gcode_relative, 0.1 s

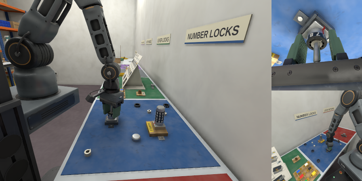R 121 -302 48, 0 1 -100, 35 94 1, 45. Base. Camera -374 -503 338, 93 18 -32, 20 -98 5

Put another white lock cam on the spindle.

G91 G1 X0.0 Y0.0 Z5.4
